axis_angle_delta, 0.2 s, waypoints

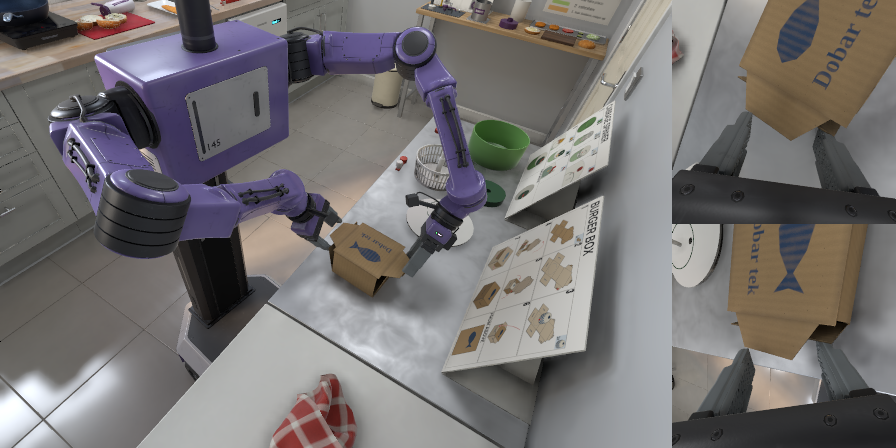R 348 83 79, 25 53 -81, 33 -83 -44, 65. L 549 136 82, -14 -51 -85, -34 83 -45, 65. Base. Camera 716 -426 747, -40 58 -71, 77 63 8

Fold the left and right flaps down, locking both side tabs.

right position: 1.1 -0.1 -0.2; rotation: 0.67 -0.43 0.61 4.9
left position: -0.8 0.1 -0.2; rotation: -0.71 0.48 0.52 4.4; gripper: 6.5
base: 0.0 0.0 0.0
